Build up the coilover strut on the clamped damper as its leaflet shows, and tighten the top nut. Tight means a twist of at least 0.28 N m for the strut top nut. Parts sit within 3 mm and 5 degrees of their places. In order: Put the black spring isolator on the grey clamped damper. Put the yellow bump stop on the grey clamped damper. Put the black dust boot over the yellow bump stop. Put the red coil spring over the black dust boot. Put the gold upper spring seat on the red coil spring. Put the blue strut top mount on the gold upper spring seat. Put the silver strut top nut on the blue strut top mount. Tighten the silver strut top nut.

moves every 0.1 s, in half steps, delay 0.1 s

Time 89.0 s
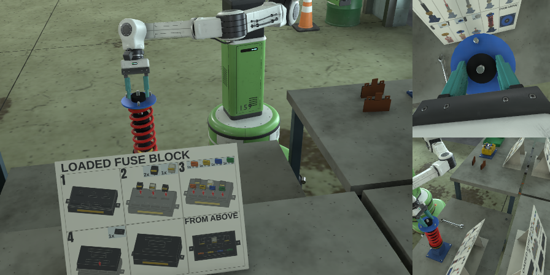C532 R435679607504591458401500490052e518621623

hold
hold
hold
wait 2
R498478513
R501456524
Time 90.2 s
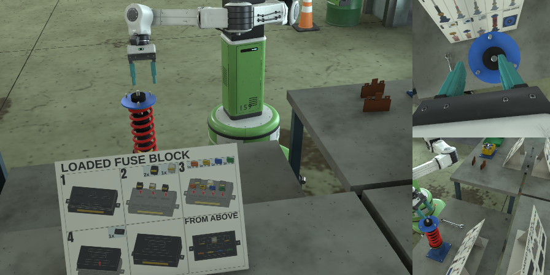C532 R446667608504591458401500489060e531613616

R599528447
R597532444
R595536443500496500495
R592538443
R591540444500498497492
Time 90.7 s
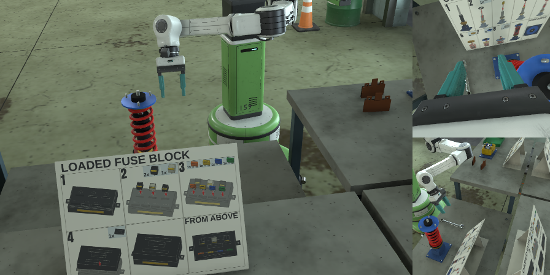C532 R469674595505590457401499487060e551615609

R592540443499498499500
R591540444500498500495
R591542444500496500500
R588544444499498499497
R587544443499498499500
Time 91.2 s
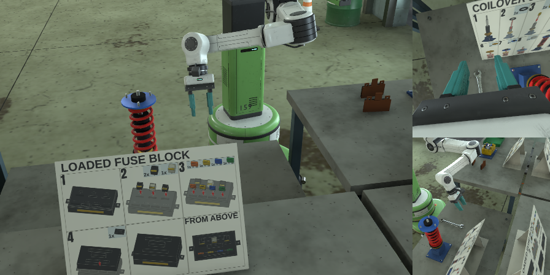C532 R496686578507590457401500484045e579621605

R588546444500498500496
R588548444500498500500
R587548443497498500497
R584550443497498500500
R585552444499498499496
